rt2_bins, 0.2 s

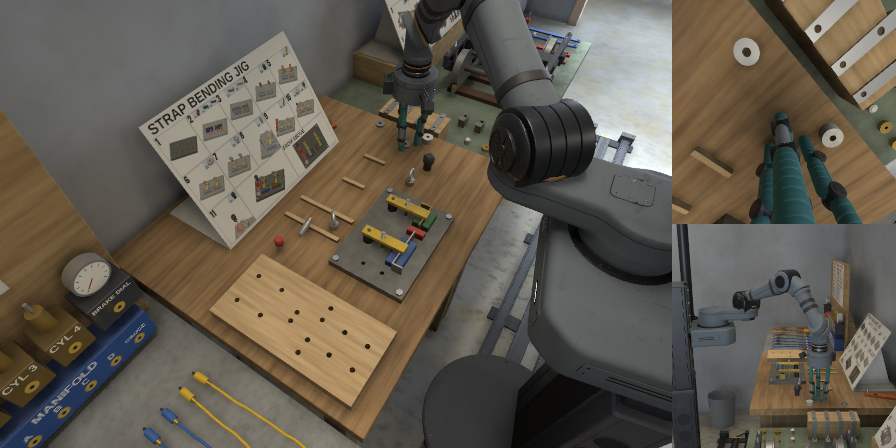R 461 -385 17, 0 1 -100, -22 -98 -1, 37. Base. Camera 298 487 741, 25 -58 -77, -93 -37 -2

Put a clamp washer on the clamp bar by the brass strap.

0 128 128 126 128 128 128 181 128 128 128
